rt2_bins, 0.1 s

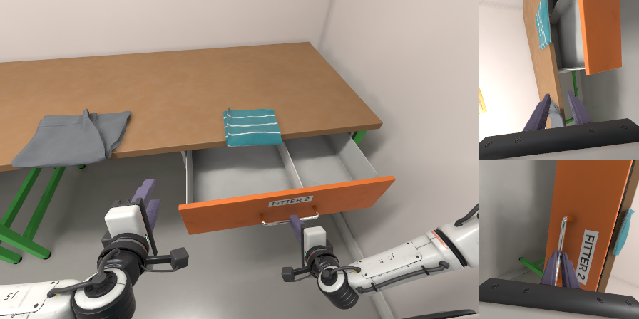R 431 -228 676, 82 -2 -57, 57 1 82, 12. L 457 148 885, 91 0 -42, -42 0 -91, 45. Base. Head -9 49. Camera 147 -12 1328, 65 -10 -75, -15 -99 0

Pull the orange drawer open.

0 127 128 128 128 129 128 255 128 128 128 128 128 128 166 128 128 128 128 128
